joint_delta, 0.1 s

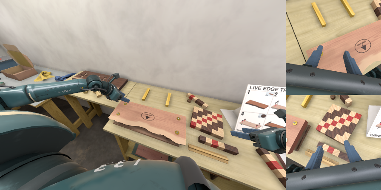R joints 8 37 7 118 -123 87 -17, 466 -293 171, 52 37 -77, 57 -82 -1, 55. L joints 48 80 -60 117 -103 42 2, 471 297 171, 53 -36 -77, -57 -82 0, 55. Torso joints 481. Base. Camera 107 32 577, 70 28 -66, 38 -93 0

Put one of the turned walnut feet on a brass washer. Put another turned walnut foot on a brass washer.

R499500501498501499498500 L501498500501497502503500 B502495498
